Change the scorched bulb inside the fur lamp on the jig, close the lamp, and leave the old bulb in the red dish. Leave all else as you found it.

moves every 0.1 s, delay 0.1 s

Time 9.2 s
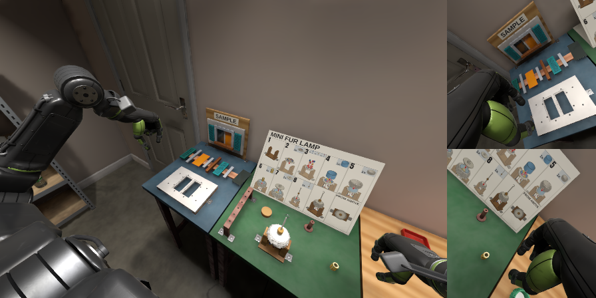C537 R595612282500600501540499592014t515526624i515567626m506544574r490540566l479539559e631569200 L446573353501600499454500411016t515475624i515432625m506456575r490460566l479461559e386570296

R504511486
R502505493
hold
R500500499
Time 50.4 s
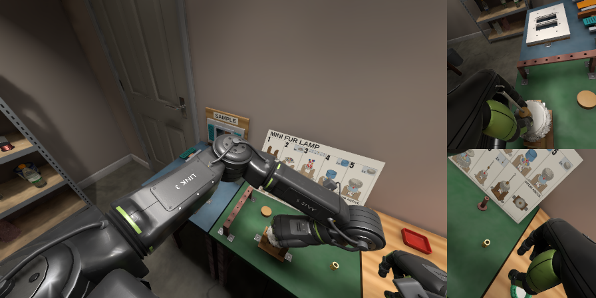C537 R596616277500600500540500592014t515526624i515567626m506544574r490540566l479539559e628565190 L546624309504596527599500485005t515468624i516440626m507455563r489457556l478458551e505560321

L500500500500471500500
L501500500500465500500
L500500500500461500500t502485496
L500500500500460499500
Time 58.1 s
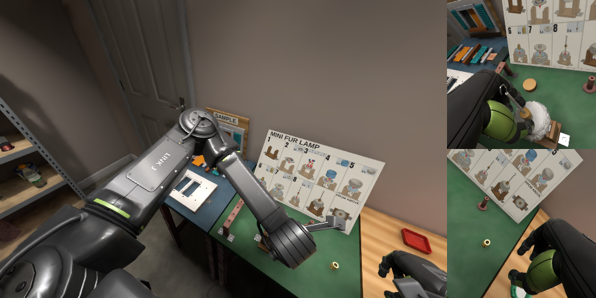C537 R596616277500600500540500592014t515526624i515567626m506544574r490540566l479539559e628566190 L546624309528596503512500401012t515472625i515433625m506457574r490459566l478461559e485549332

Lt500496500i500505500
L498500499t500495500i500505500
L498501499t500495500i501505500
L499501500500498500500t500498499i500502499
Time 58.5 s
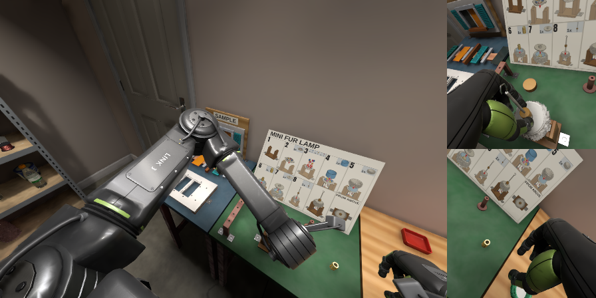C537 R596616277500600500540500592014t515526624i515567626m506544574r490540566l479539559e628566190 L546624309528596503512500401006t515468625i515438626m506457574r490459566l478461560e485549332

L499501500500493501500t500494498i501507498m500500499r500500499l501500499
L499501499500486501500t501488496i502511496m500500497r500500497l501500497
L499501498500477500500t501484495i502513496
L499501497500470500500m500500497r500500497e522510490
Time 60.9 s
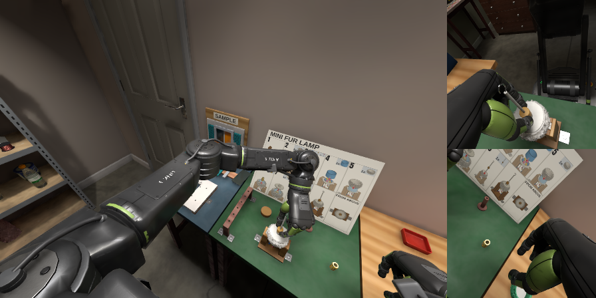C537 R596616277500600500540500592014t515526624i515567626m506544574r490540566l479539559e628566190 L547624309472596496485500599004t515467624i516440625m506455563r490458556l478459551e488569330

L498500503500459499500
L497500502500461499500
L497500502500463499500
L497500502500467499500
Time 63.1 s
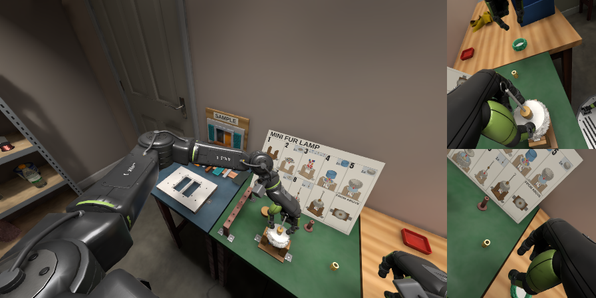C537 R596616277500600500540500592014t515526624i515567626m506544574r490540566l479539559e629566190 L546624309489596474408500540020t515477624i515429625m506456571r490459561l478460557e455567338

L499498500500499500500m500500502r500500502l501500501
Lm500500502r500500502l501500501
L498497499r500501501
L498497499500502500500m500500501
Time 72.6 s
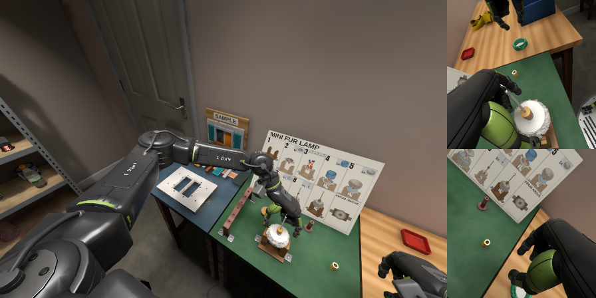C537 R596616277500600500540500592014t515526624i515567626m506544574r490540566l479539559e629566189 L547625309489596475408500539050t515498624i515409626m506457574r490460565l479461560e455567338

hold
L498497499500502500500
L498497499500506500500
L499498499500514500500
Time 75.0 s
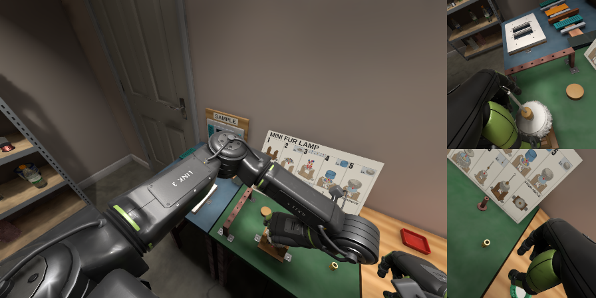C537 R596617277500600500540500592014t515526624i515567626m506544574r490540566l479539559e628566190 L546624309514596524587500450050t515498624i515409626m506457574r490460566l479461560e501559324

L497499501502543498500
L497498501503540496500
L498498502502538496500
L498499502501536496500
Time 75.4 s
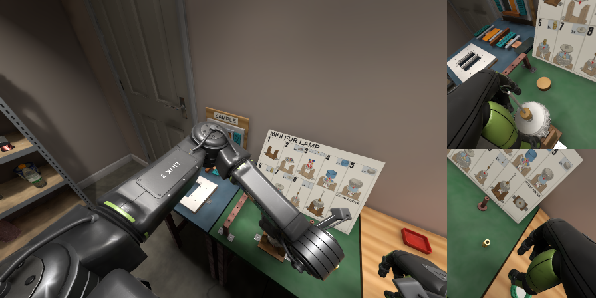C537 R596616277500600500540500592014t515526624i515567626m506544574r490540566l479539559e628566190 L546623309529595512539500408050t515498624i515409626m506457574r490460566l479461560e490555330

L498499502501535495500
L498499502500532495500
L498499503499529496500
L499499502500524497500
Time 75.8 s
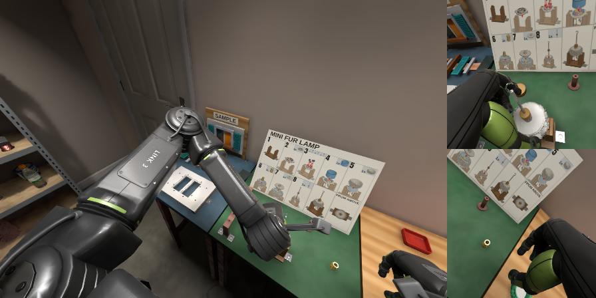C537 R596616277499600500540500592014t515526624i515567626m506544574r490540566l479539559e629566190 L546623309537593495487500401050t515498624i515409626m506457574r490460566l479461560e474549336

L499499501500517497500
L499499500499509498500
hold
L499499500500500500500
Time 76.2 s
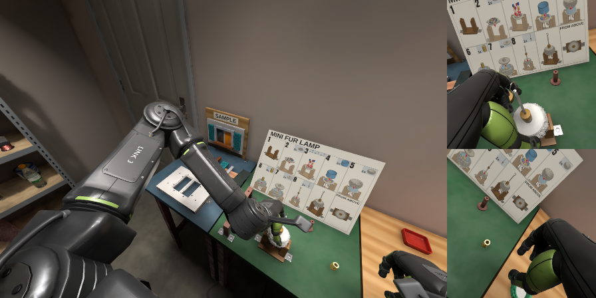C537 R596616277500600500540500592014t515526624i515567626m506544574r490540566l479539559e629566190 L546623309537591484460500408050t515498624i515409626m506457574r490460566l479461560e463547338

hold
hold
L498501500
L498503500
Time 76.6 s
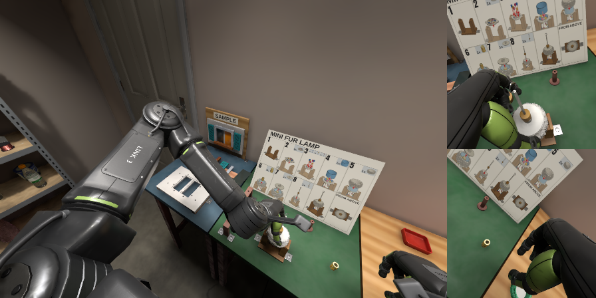C537 R596616277500600500540500592014t515526624i515567626m506544574r490540566l479539559e629566190 L546623309537591484460500408050t515498624i515409626m506457574r490460566l479461560e463547338

L499506500
L499509500
L498511499
L498511499
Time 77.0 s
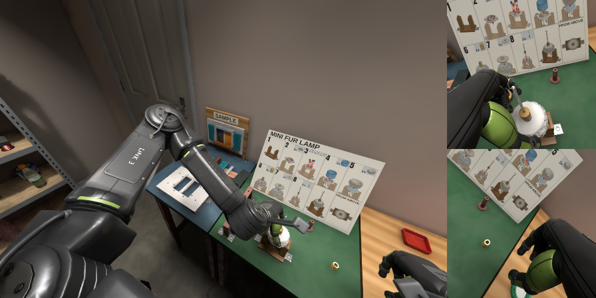C537 R596616277500600500540500592014t515526624i515567626m506544574r490540566l479539559e629566190 L546626310537591484460500408050t515498624i515409626m506457574r490460566l479461560e463549338

L499510500
L499510500
L498507500
L498504499
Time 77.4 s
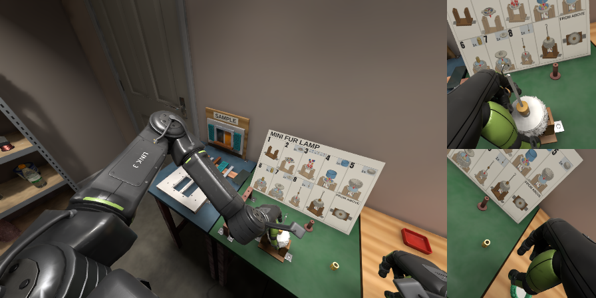C537 R596616277500600500540500592014t515526624i515567626m506544574r490540566l479539559e629566190 L546631310537591484460500408050t515498624i515409626m506457574r490460566l479461560e464554338

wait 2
L499499500
hold
Lt500494500i500503499
hold
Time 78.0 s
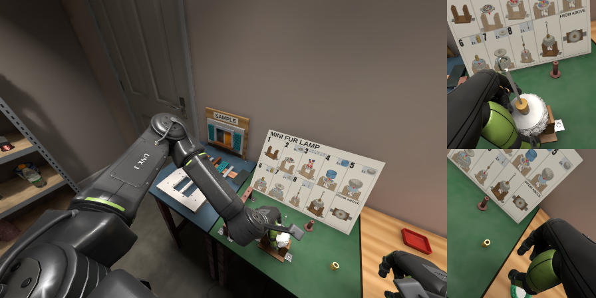C537 R596616277500600500540500592014t515526624i515567626m506544574r490540566l479539559e629566190 L546632309537591484460500408050t515498624i515409626m506457574r490460566l479461560e464555338

Lt500494500i500504500
L499499500500501500500t500495500i500506500
Lt500495500i500507500
Lt500495500i500505500
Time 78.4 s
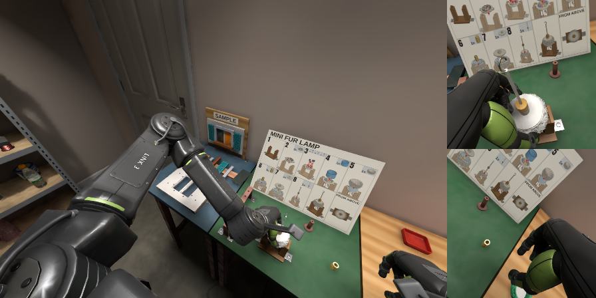C537 R596616277500600500540500592014t515526624i515567626m506544574r490540566l479539559e629566190 L546632309537591484460500409040t515491624i515415625m506457574r490460566l479461560e464555338

Lt500496500i500505500
Lt500497500i500505500
Lt500497500i500505500
Lt500496500i500505500
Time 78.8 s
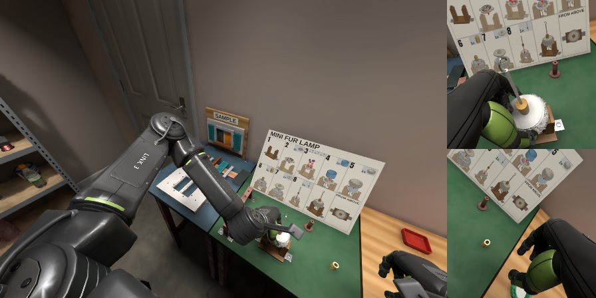C537 R596616277500600500540500592014t515526624i515567626m506544574r490540566l479539559e629566190 L546632310537591484459500409033t515487624i515421625m506457574r490460566l479461560e464554338

hold
Lt500495500i500505500
Lt501500500
Li500505500
Lt500498500i500502500
Lt500492499i501506499m500500499r500500499l500500498
Lt500490499i501507499m501500497r500500497
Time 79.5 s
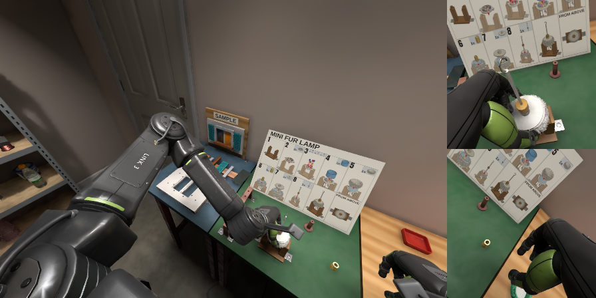C537 R596616277500600500540500592014t515526624i515567626m506544574r490540566l479539559e629566190 L546632310537591484460500409034t515488624i515423626m506457574r490460566l479461560e464554338

Ll501500497
L499498499m500500497r500500497
L499496499m500500497r500500497l501499497
L499494500i500508499m500500497r500500497
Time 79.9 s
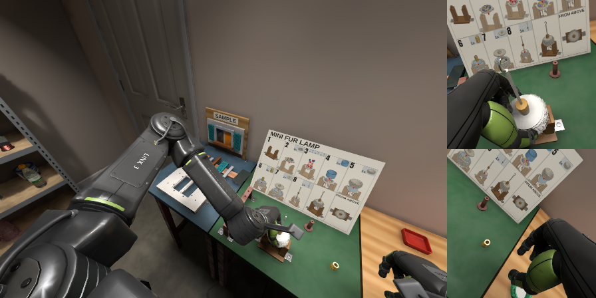C537 R596616277500600500540500592014t515526624i515567626m506544574r490540566l479539559e629566190 L546632309537591484460500409032t515487624i515423625m507457571r490460563l479461557e464554338

L499492500m500500497r500500497l500500498
L499488499m500500497r500499497l500500498e500488500
L498484499i501508499m500500497l500500498
L499481499m500499498l500499498
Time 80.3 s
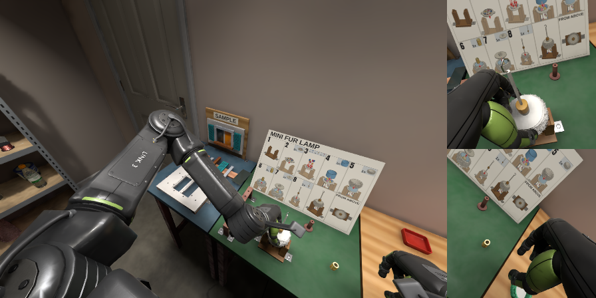C537 R596616277500600500540500592014t515526624i515567626m506544574r490540566l479539559e629566190 L546629309537591484460500409032t515487624i514423625m506457567r490460560l479460554e464552338

L499482499m500499498r499499499
L499484500
L498488500r500499499
L499493500499500500500
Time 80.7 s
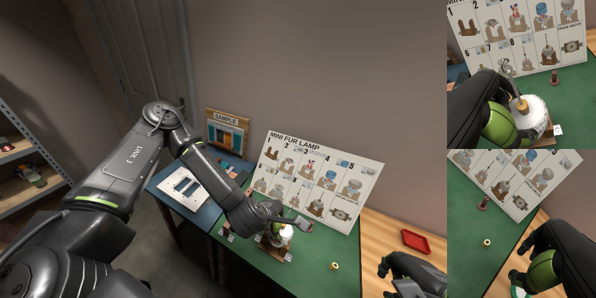C537 R596617277500600500540500592014t515526624i515567626m506544574r490540566l479539559e629566190 L546622309537592484460500409032t515487624i515423625m506456564r490459558l478459553e462547338

hold
L499499500
hold
hold
L495499501
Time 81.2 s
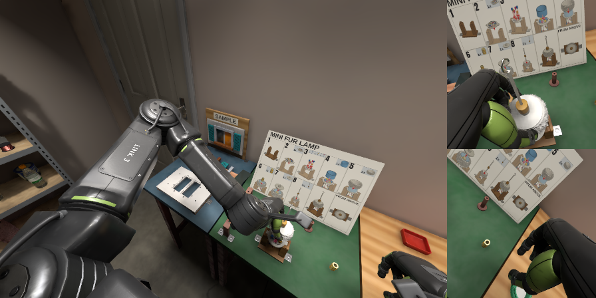C537 R596617277500600500540500592014t515526624i515567626m506544574r490540566l479539559e629566190 L546621310537591483460499409032t515487624i515423625m506456564r490458557l479459552e462545337

R498499500 L490499504
R494499503500498500500 L484499509
R488500506500497500500 L478499513
R480500511500496499500 L472499517501500499500e465496498
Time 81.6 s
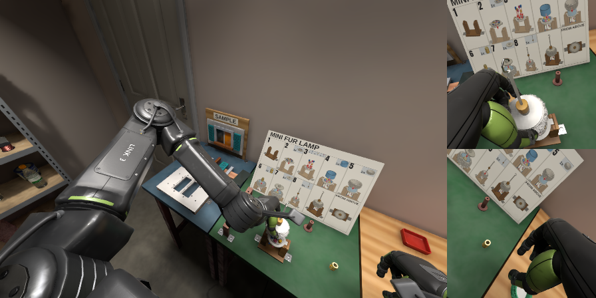C537 R595617278499600500539500592014t515526624i515567626m506544574r490540566l479539559e629567191 L542621312537591483460499408032t515487624i515423625m506456564r490458557l479459552e457545338

R471501516500495499500 L468499519e456501496
R464501521500493500500 L467499520500500500500e448513493
R459502524500491500500 L467500519e445518490
R457502525500491499500 L470499517e451515487
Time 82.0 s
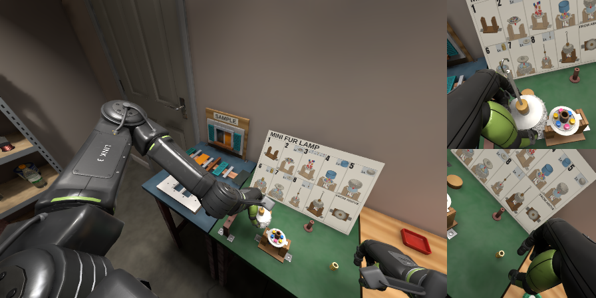C537 R584617284500600500532500595015t515526624i515567626m506544574r490540566l479539559e629575205 L530621320537591484460500408032t515487624i515423625m506456564r490458557l479459552e437547336

R457502525500491499500 L475499514e462512486
R458503524500492500500 L483500510
R459503524500492500500 L490499506
R463503522500493500500 L496498502
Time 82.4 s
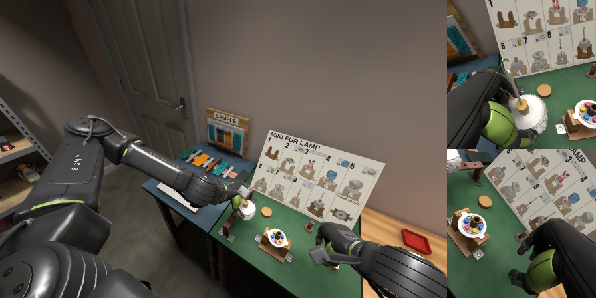C537 R566619295500600500519500598015t515526624i515567626m506544574r490540566l479539559e624584229 L520621326538591484460500408032t515487624i515423625m506456564r490458557l479459552e421552330

R466505520500495500500 L499499500
R472505516 L500499499
R479505512501499500500
R487504508
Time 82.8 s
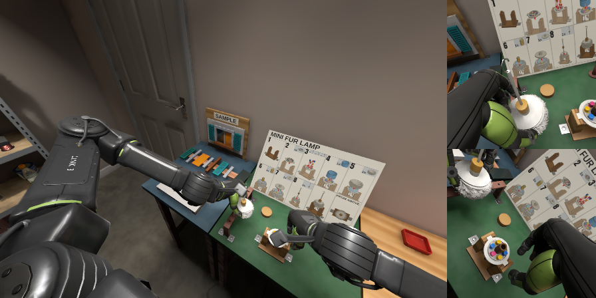C537 R551621305501600499511501599014t515526624i515567626m506544574r490540566l479539559e615589246 L519620327538591484460500408032t515487624i515423625m506456564r490458557l479459552e419552329

R492502504
hold
hold
hold
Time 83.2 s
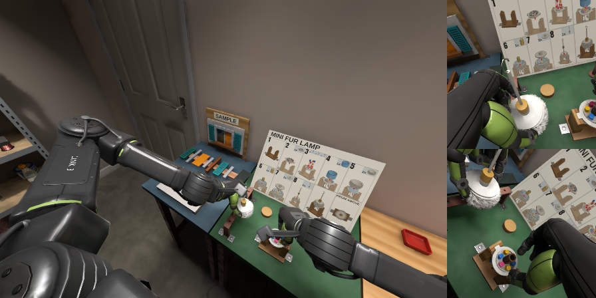C537 R547622308501600500511500599014t515526624i515567626m506544574r490540566l479539559e611590250 L519620327538591484460500408032t515487624i515423625m506456564r490458557l479459552e419552329

R500499499
hold
L501499498
L502499498
hold
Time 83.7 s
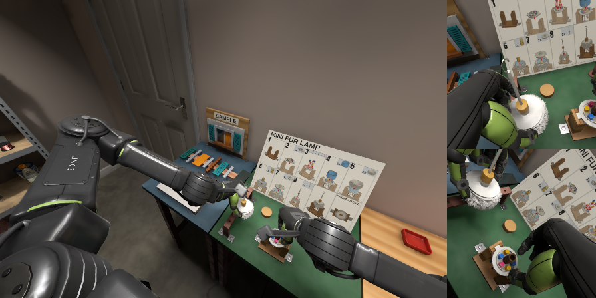C537 R547622308500600500511500599014t515526624i515567626m506544574r490540566l479539559e611590250 L519620327538591484460500408032t515487624i515423625m506456564r490458557l479459552e420552329

hold
hold
R501501501
R501503503
R501506506
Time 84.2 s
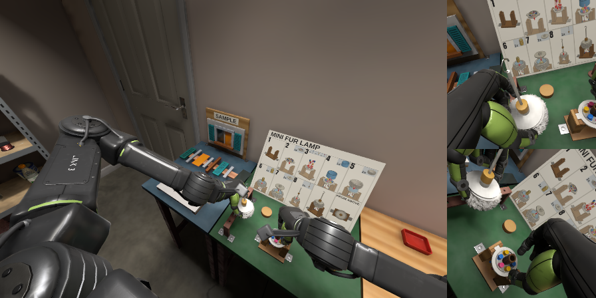C537 R547623308500600500511500599014t515526624i515567626m506544574r490540566l479539559e611590250 L519620327538591484460500408032t515487624i515423625m506456564r490458557l479459552e420552330

R501508507
R501509506
R501509503 L500499499
R501509500
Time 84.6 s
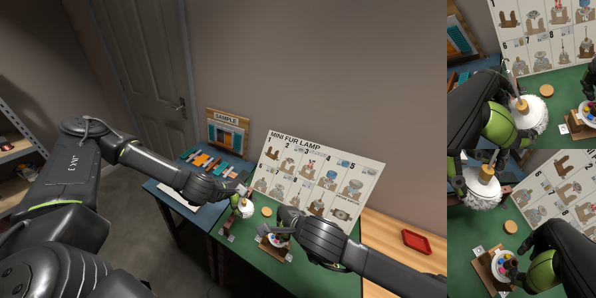C537 R547627311501600500511500599014t515526624i515567626m506544574r490540566l479539559e611591250 L519620327538591484460500408032t515487624i515423625m506456564r490458557l479459552e420552330

R501509499
R500507499500501501500
R500505499
hold
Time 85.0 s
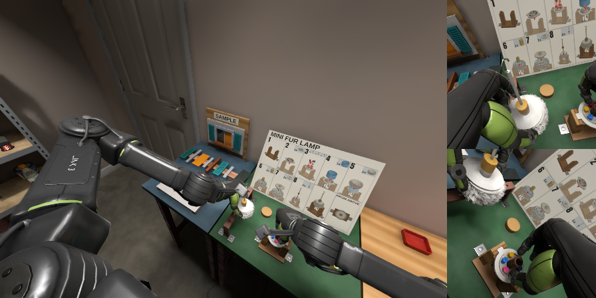C537 R547631312500600499512501599014t515526624i515567626m506544574r490540566l479539559e610593249 L519620327538591484460500408032t515487624i515423625m506456564r490458557l479459552e420552330

hold
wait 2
Rt500505500i500494500
hold
Rt500505500i500494500
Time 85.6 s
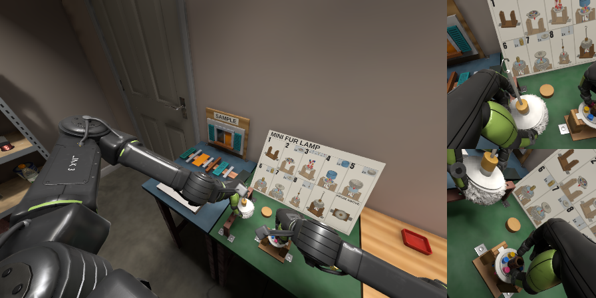C537 R547631312500600500512500599011t515528624i515564626m506544574r490540566l479539559e610593249 L519620327538591484460500408032t515487624i515423625m506456564r490458557l479459552e420552330

Rt500504500i500494500
Rt500504500i501494500
Rt500499500i500498499
Rt501504499i501495498m500500499
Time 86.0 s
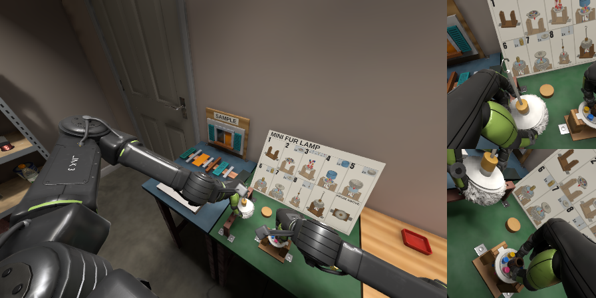C537 R547631312500600500512500599005t515531625i516559626m506544574r490540566l479539559e610593249 L519620327538591484460500408032t515487624i515423625m506456564r490458557l479459552e420552330

Rt501509497i501491496m500500497r500500497l500500498
Rt502513496i502489496l501500497
Rm500500497r500500497
Rt501512497m500500497r500500497l501501497
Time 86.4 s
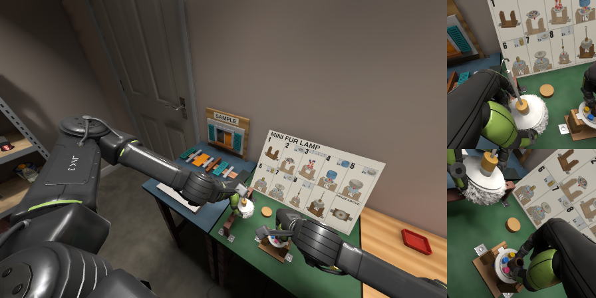C537 R547631312500600500512500599004t515532624i516558625m506544572r490540563l479539557e610593249 L519620327538591484460500408032t515487624i515423625m506456564r490458557l479459552e420552330

Rm500500497r500500497
Rm500500497l500500498
Rm500500497r500500497l500500498
hold
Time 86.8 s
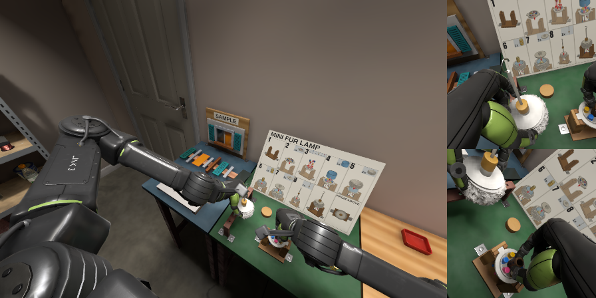C537 R547631312500600500512500599004t514532624i516558625m506544568r490540560l479540555e610593249 L519620327538591484460500408032t515487624i515423625m506456564r490458557l479459552e420552330

Rt502511497m500500497r500501497l500501498
R500498499
R500496499m500500497l500501498
R500492499
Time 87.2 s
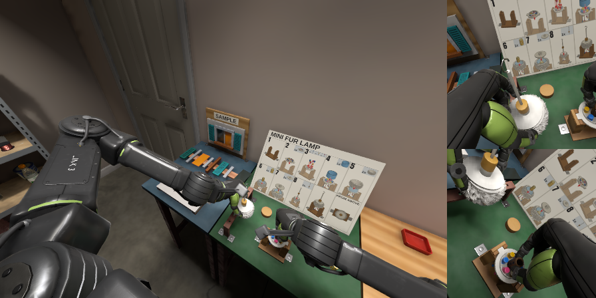C537 R547631312500600500512501599004t515532624i516558625m506544565r490541557l478541552e610593249 L519620327538591484460500408032t515487624i515423625m506456564r490458557l479459552e420552330

R501488498m500501498r500501499l500501499
R504484497
R510482497500502500500
R523486495500507500500i501490497m500500499r499501499
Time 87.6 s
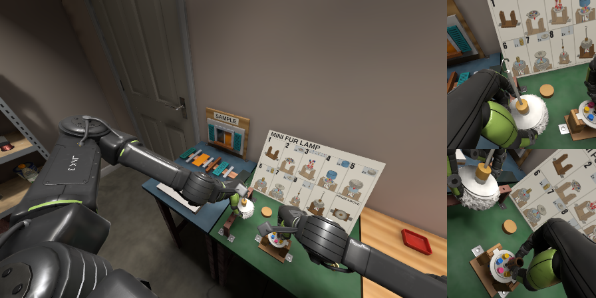C537 R548625311500600500512500599004t515532624i516558625m506545563r490542557l478542551e611591249 L519620327538591484460500408032t515487624i515423625m506456564r490458557l479459552e420552330

R536492492500510500500
R546497490500512500500
R551499489500514500500
R553500489500514500500
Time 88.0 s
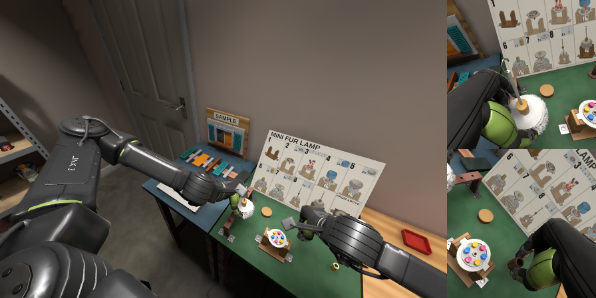C537 R565623308500600500528500596004t515532624i516558625m506545563r490542556l478542551e618587241 L519620327538591484460500408032t515487624i515423625m506456564r490458557l479459552e420552330

R553501489500514499500
R552501489500515499500
R552501490500515500500
R552500490500514500500
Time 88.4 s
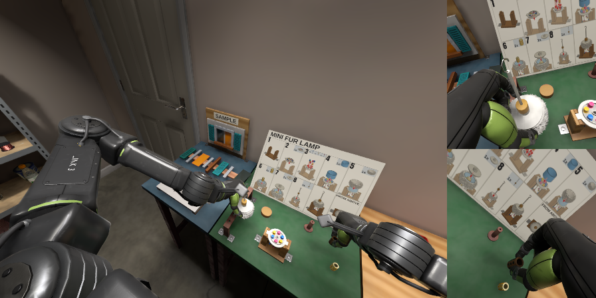C537 R588623304500600500548500588004t515532624i516558625m506545563r490542556l478542551e626583225 L519620327538591484460500408032t515487624i515423625m506456564r490458557l479459552e420552330

R552501490500514499500t503511497r500501500
R552502494500512499500
R551503499501510500500
R551504505501508500500
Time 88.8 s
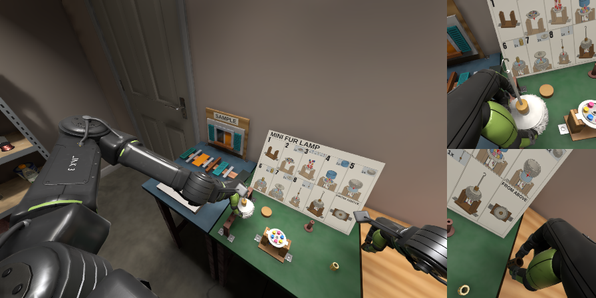C537 R611624301500600500564500577004t516532624i516558625m506545563r490543556l478542551e629578213 L519620327537591484460500408032t515487624i515423625m506456564r490458557l479459552e420552330

R551505509500506499500
R551506511500505499500
R550506512500505499500
R550506512500505499500
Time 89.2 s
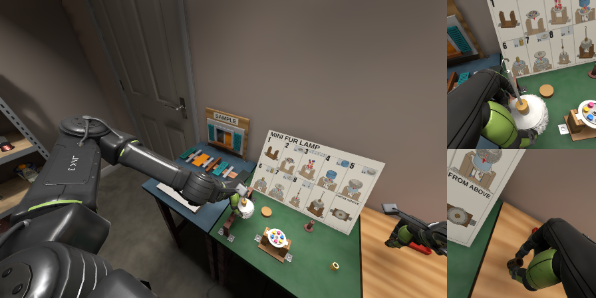C537 R634627305500600500571500570004t516532624i516558625m506545563r490543556l478542551e629576211 L519620327537591484460500408032t515487624i515423625m506456564r490458557l479459552e419552330

R550506512501504500500
R550506512501504500500
R550505513500505499500
R548506513500505499500
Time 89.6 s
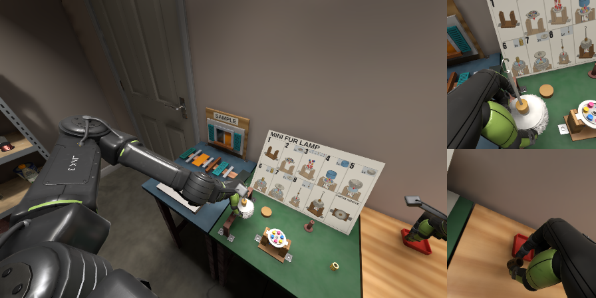C537 R657630311499600500576500565004t516532624i516558625m506545563r490543556l478542551e628577217 L519620327537591484460500408032t515487624i515423625m506456564r490458557l479459552e419552330

R545508512501504499500
R536511509501503499500
R524514506500502499500t501512496
R511513504
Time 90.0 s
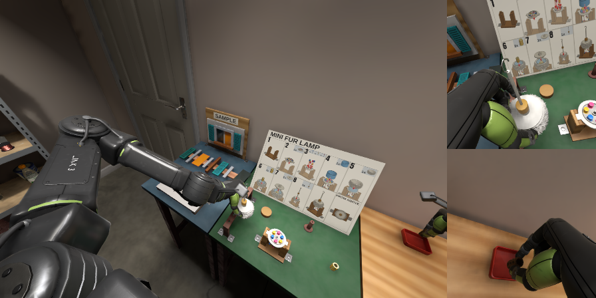C537 R675635315499600500580500560004t516532624i516558625m506545563r490543556l478542551e626579228 L519620327537591484460500408032t515487624i515423625m506456564r490458557l479459552e419552330

R502510502
R499505500
hold
hold
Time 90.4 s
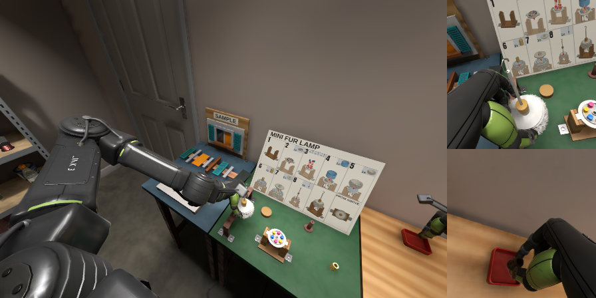C537 R678639316500600500580500560004t516533624i516558626m506545563r490543556l478542551e624580232 L519620327537591484460500408032t515487624i515423625m506456564r490458557l479459552e419552330

hold
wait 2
R497498500
hold
hold
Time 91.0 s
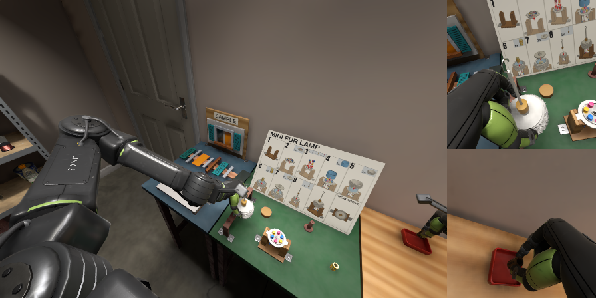C537 R677639316500600500580500560004t516533624i516558626m506545563r490543556l478542551e624580232 L519620327537591484460500408032t515487624i515423625m506456564r490458557l479459552e419552330

Rt501510497
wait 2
R500501499
R500505499
R501510499
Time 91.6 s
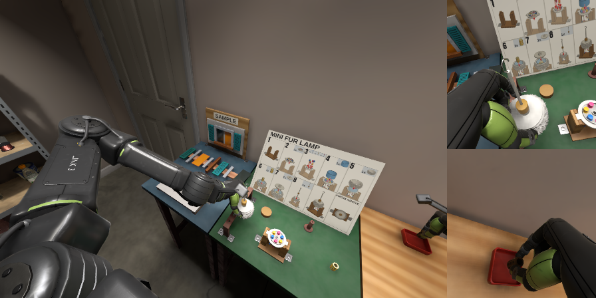C537 R677640316500600500580500560004t516533624i516558626m506545563r490543556l478542551e624580232 L519620327537591484460500408032t515487624i515423625m506456564r490458557l479459552e419552330

R502513498
R502515498
R502514498
R501510499
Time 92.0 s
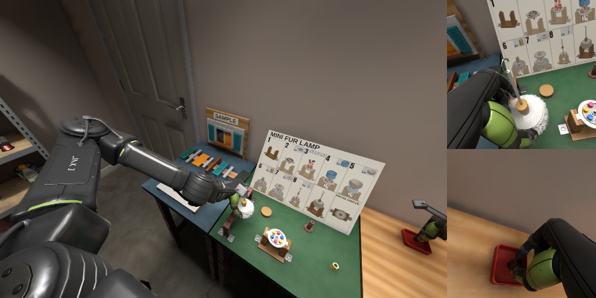C537 R678647315500600500580500560004t515533624i516558626m506545563r490543556l478542551e623583234 L519620327537591484460500408032t515487624i515423625m506456564r490458557l479459552e419552330

R500506499
R499505499
R498504499
R499502499
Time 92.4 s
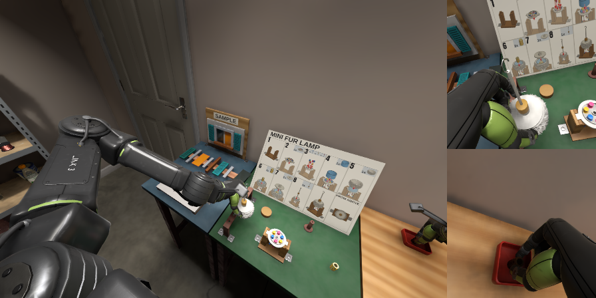C537 R679650315500600500580500560004t515533624i516558626m506545563r490543556l478542551e621584236 L519620327537591484460500408032t515487624i515423625m506456564r490458557l479459552e419552330

R499502499
hold
hold
R499502498
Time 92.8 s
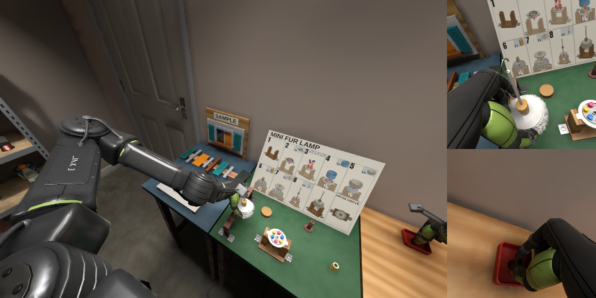C537 R679650316500600501580500560004t515533624i516558626m506545563r490543556l478542551e621584236 L519620327538591484460500408032t515487624i515423625m506456564r490458557l479459552e420552330

hold
Rt500508498i501492498
Rt500503499i500497499
Rt500499500i500501500
Rt500497500i499503500
Rt500495500i499505500
Rt500492500i499510499m500499505r500498503l501498502
